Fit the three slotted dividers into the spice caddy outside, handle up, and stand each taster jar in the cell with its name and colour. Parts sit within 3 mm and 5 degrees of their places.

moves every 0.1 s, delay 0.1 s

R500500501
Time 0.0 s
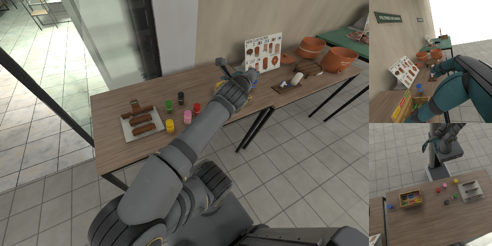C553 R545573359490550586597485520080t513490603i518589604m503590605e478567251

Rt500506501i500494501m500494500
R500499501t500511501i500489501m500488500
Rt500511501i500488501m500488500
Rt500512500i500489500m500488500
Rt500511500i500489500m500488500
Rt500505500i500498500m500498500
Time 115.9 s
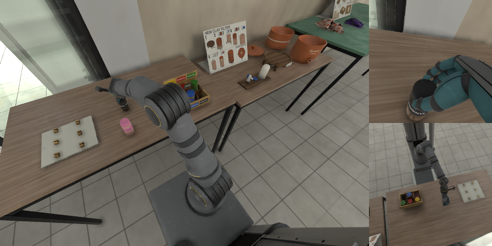C553 R417628384455589505511500599033t514514606i522559605m504561605e492560305

Rt500537489
Ri497484495
hold
hold
R502485501
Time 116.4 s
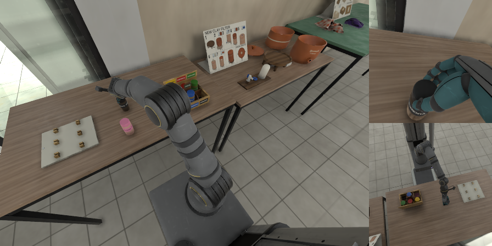C553 R417628384455589505511500599033t513514606i520559605m503561605e492560305

R504469501
R510450502
R519441503500501500500
R531440505
R542445506500502500500
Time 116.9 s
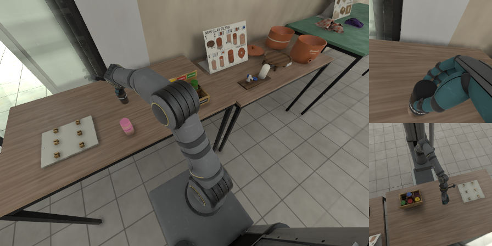C553 R421612385455589505511500599033t511514606i520559605m503561605e497557303

R552454508500503500500
R559462509500504500500
R563470510500504500500
R566476511500504500500
R567480511499504500500
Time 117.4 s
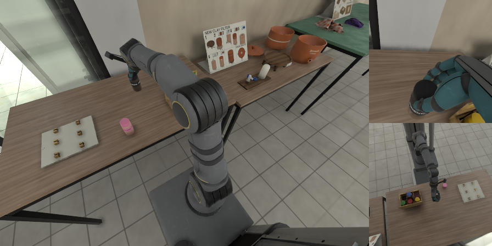C553 R444595389455589508516499599033t511514606i520559605m503561605e509550296

R568483511499504500500
R569484511500504500500
R569485511500504499500
R569485511500504499500
R569486511500504499500
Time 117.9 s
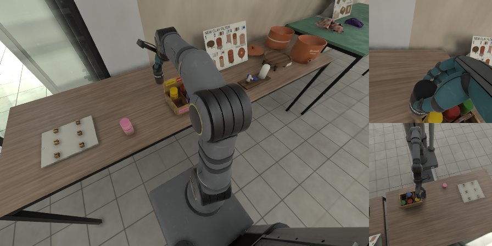C553 R473588394456589510522500598033t511514606i520559605m503561605e517547289

R569487511500504500500
R569489511500504500500
R569495511500504500500
R569502511500504499500
R565515511500504499500
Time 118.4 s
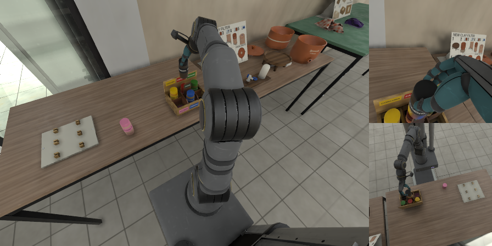C553 R502584399456589513527500596033t511514606i520559605m503561605e520546288

R558528510500504500500
R542541507499503500500
R526544504
R512534502
hold
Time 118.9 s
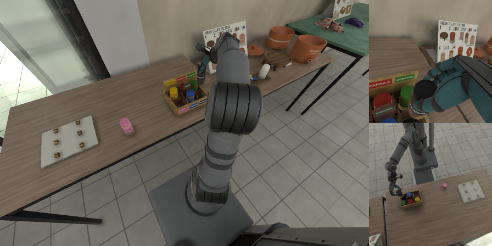C553 R521597402457589514531500595033t511514606i520559605m503561605e523547293

R501505500
hold
hold
R500510502497501501500
R501522504494500502500
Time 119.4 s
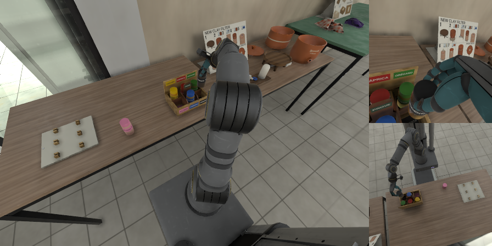C553 R522600402457589514531500595033t511514606i520559605m503561605e523548294

R501536504493500502500
R501543503495500501500
R500546501
R500545500
R500536500
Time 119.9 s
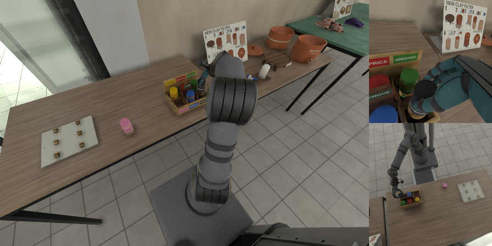C553 R522616403456589508531507595033t511514606i520559605m503561605e524550300

R501526500
R501518500
R500512500
R500507500
hold
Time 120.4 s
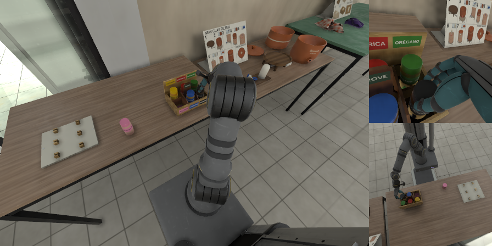C553 R522626403456589508531507595033t511514606i520559605m503561605e525551303

hold
Rt502529494i498488497m500487496
Rt500510499i500496499m500495499
Rt500499500i500501500m500501500
Rt500499500
R499500500t500499500i500502500m500502500
Rt500498499i500502500m500502500
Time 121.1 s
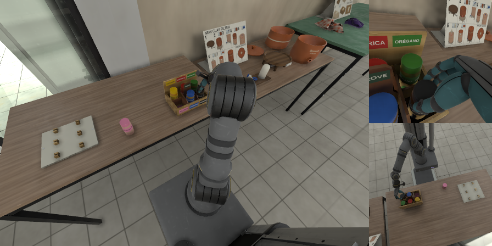C553 R522626403456589508531507595038t511512606i521561605m503563605e525551303

Rt500495499i500506500m500506500
R500498501t501492498i499511500m500512500
R500486501t501490498i498515500m500516500
R499472500t501491499i498514500m500514500
R491457494500499500500t501495500i498508500m500507500
R479450487500497500500i499502500m501500500
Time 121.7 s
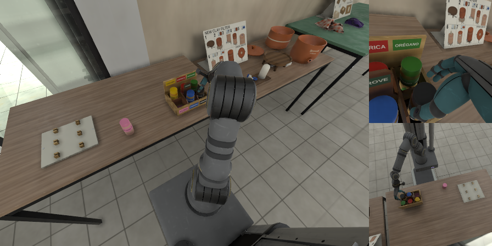C553 R522623403456589508532507595063t512502604i519576605m503579605e525551302

R465456478501496500500m500497500
R453470471501495499500m500497500
R445486467501494499500
R441496465501493499500
R441504464501493500500
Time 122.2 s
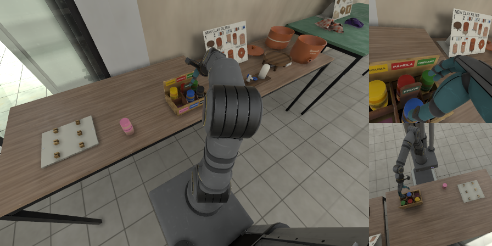C553 R508607394456590507526506596066t513500605i518579605m503579605e521546288

R441508464501493500500
R441511464500493499500
R441512464501493499500
R441513464501493499500
R442513464501493500500
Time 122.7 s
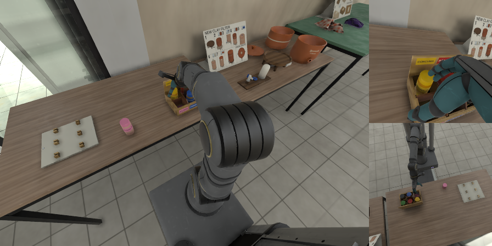C553 R483610378457590504517504599066t513500605i518579605m503578605e520545277

R442513465501493500500
R442513465501493499500
R441513464501493499500e489501496
R441513465501493499500
R441513464501493500500
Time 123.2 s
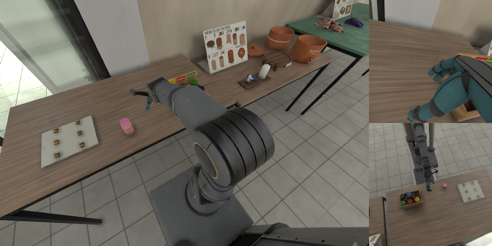C553 R458616362458591502507501600066t513500605i518579605m503578605e518545273

R442513465500493500500
R448512468500494500500
R457510475500495500500
R473506484
R486502493
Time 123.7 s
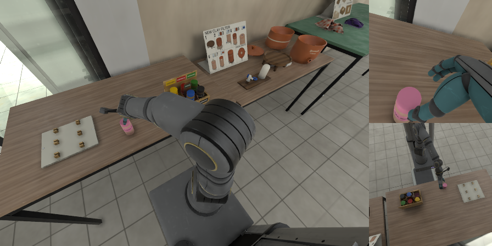C553 R429621347459591499498500600066t513500605i518579605m503578605e507546278

R496500498
hold
hold
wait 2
R501500501
R501500502
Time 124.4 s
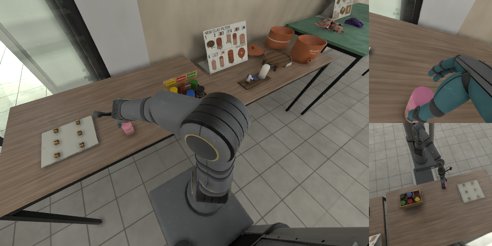C553 R432622345459591498496500600066t513500605i518579605m503578605e514546281

hold
hold
hold
R501506500t500502500i500497500m500497500
R501513500t500507500i500491500m500492500
R501518500t500510500i500495500m500495500
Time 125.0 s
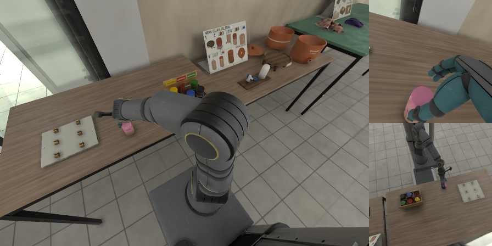C553 R432622345459591498496500600063t513501605i518577605m503577605e514546281

R500518501t500505500i500495500m500495500
R500513501t500503500i500496500m500496500
Rt500499500i500499500m500499500
Rt500510499i500493499m500497499
Rt500501500i500498500m500498500
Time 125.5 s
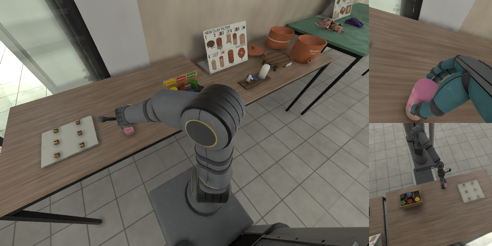C553 R432628345459591498496500600050t513508605i518570605m503570605e514547287

Rt500506500i500495500m500497500
Rt500504500i500494500m500494500
Rt501518500i501491502m500489502
Rt503527496i500481495m500482494
Rt500507500i500481495m500482493
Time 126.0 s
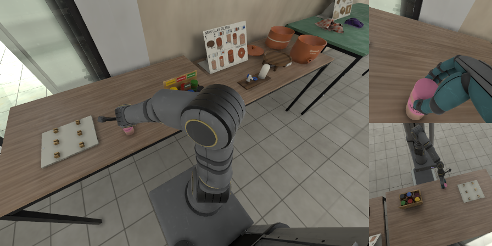C553 R432628345459591498496500600035t513515606i519563606m503564607e514547287

Rt501521498m501482493
Rt503537490i500485496m501486496
Rt503541489i500491498m501492498
R500500500501500500500
Rt501537490i498487497m501489497
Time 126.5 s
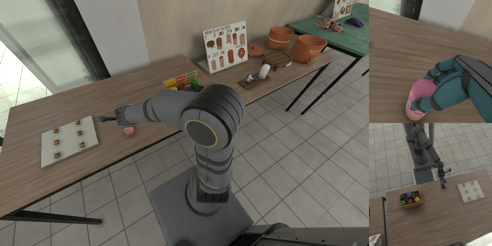C553 R432628345459591498496500600033t515514607i521559605m503560605e514547287

Rt501534491i498484496m501486496
hold
hold
R501486502
R503472503
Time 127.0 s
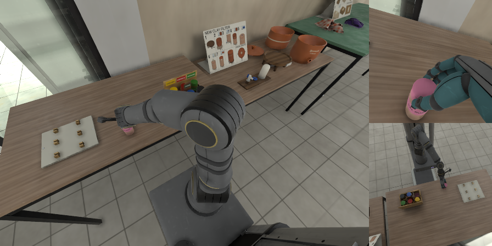C553 R432628345459591499496500600033t515515607i521560606m504561606e514546287

R508454506
R515445510500501500500
R525443516
R533448520
R542458526500501501500
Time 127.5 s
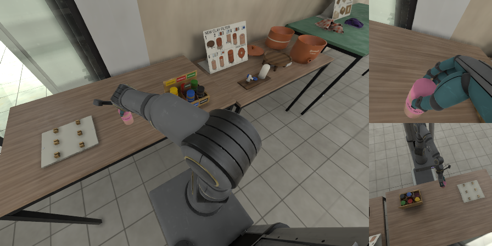C553 R432609349459591500498499600033t515515607i522560606m504561606e508546272

R548467530
R553476533500502500500
R555483534500502500500
R556488535500503499500
R557492536500503500500
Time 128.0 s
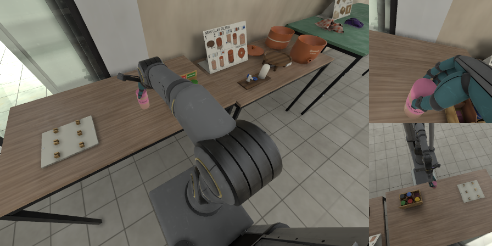C553 R459597362458591500500500600033t515515607i522560606m504561606e519546268

R557494536500503500500
R557497536500503500500
R557499536500503499500
R556504535500503499500
R547511529
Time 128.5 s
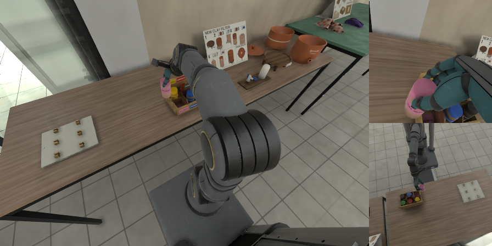C553 R483595378458591502504500600033t515515607i522560606m504561606e521545274

R536516522
R521514513
R510508507500501500500
hold
hold
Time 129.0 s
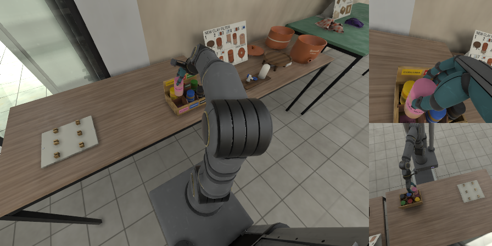C553 R494600385459591502505500600033t515515607i522560606m504561606e521545281

hold
hold
hold
R499499500
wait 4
R501511500499500499500
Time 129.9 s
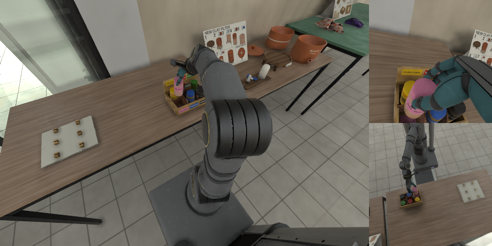C553 R494600385459591502506500600033t515515607i522560606m504561606e521545281

R502523501498500498500
R502537501
R502543502
R502546501499500499500
R501544501
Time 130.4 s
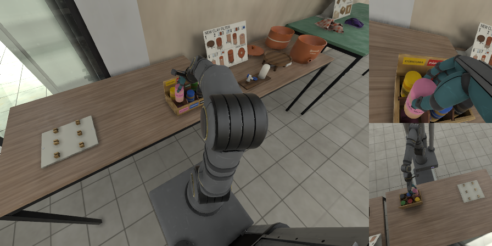C553 R495612385460592501506501600033t515515607i522560606m504561606e521546284

R501536500
R501527500
R501518500
R500512500
hold
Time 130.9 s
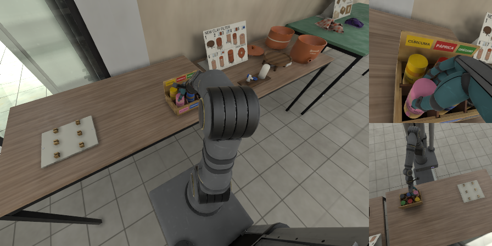C553 R495625385461592500506502600033t515515607i522560606m504561606e520547289

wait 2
Rt501526495i498487497m500489497
Rt500509499i499496499m500496499
Rt500499500i500501500m500501500
Rt500499500
Rt500499500i500502500m500502500
Rt500498500i500502500m500502500
Rt500495499i500505500m500505500
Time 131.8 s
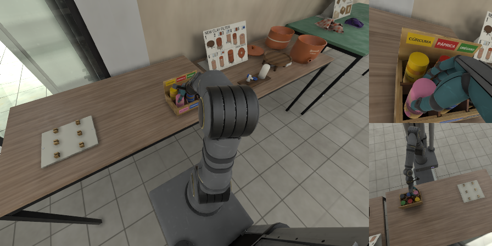C553 R495626385461592500506502600038t515512607i522562606m504563606e520547290

R500498501t499493498i498509499m500509499
R500487501t498491498i497513499m500514499
R502473500t498495498i497508499m500510499
R513460495500503500500t498498499i498502500m500508499
R526455489500506500500m500506499
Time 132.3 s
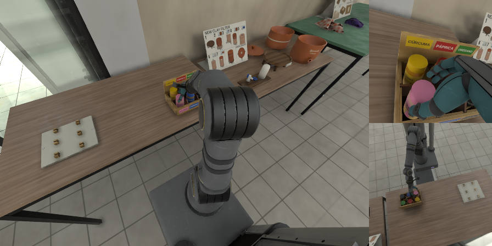C553 R495623385461592500506502600058t514504605i519575605m503575606e520546288

R542459482500509500500t499501500m500502500
R551467477500511500500m500498500
R557474475500512500500m500495500
R557478475500512500500m500495500
R552482477499511500500m500496500e496503475
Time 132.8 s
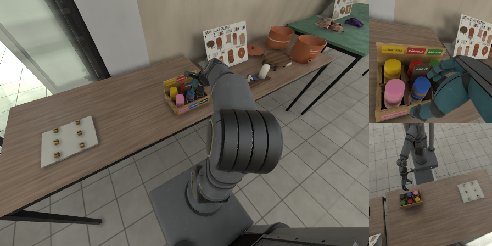C553 R511607378461592506518501598058t513505604i518573605m504577605e522545274

R542486481499509500500
R527492489
R513496495
hold
hold
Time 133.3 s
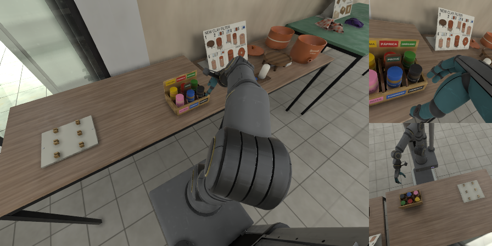C553 R521601371462592510530502595056t513505604i518573605m504573605e515546265

hold
hold
hold
hold
R500500502
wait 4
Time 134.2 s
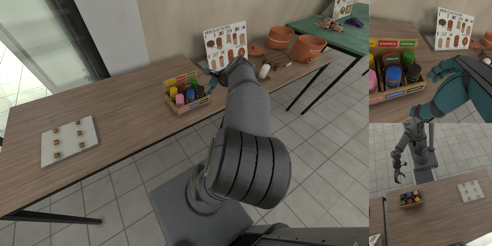C553 R521601371462592510530502595056t513505604i518573605m504573605e515546266

hold
hold
hold
hold
hold
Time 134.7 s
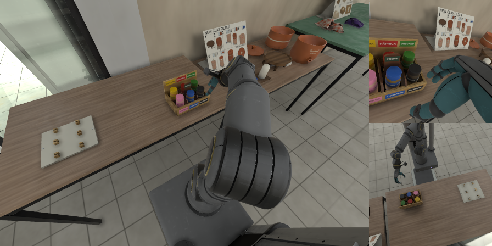C553 R521601371462592510530502595056t513505604i518573605m504573605e515546266

hold
hold
hold
hold
hold
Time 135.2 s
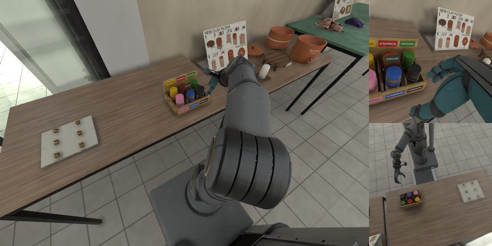C553 R521601371462592510530502595056t513505604i518573605m504573605e515546266

done
